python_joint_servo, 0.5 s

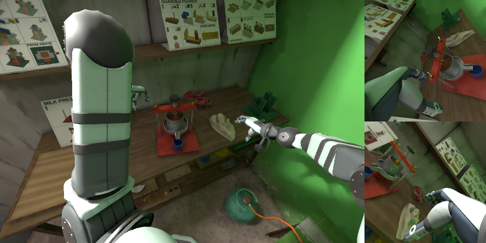R joints 121 -13 1 69 -44 3 -24, 625 83 246, 20 36 -91, 47 78 41, 81, tips 13 -10 103, 18 89 104, 3 90 105, -11 90 102. L joints 151 8 -72 106 -58 -15 -18, 405 505 339, 0 0 -100, -99 -17 0, 67, tips 13 0 104, 20 -79 106, 5 -79 106, -8 -34 55. Torso joints 818. Base. Head 37 44. Camera 121 52 705, 57 44 -69, 61 -80 0
right.servo_j([2.108, -0.233, 0.015, 1.203, -0.767, 0.054, -0.413])
right.gripper.move(0.081)
right.move_thumb(0.013, -0.010, 0.103)
right.move_index(0.018, 0.089, 0.104)
right.move_middle(0.003, 0.090, 0.105)
right.move_ring(-0.011, 0.090, 0.102)
left.servo_j([2.635, 0.137, -1.259, 1.846, -1.007, -0.260, -0.312])
left.gripper.move(0.067)
left.move_thumb(0.013, 0.000, 0.104)
left.move_index(0.020, -0.079, 0.106)
left.move_middle(0.005, -0.079, 0.106)
left.move_ring(-0.008, -0.034, 0.055)
torso.move(0.818)
base.move(0.000, 0.000, 0.000)
head.move(0.651, 0.760)

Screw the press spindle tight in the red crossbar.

finish()
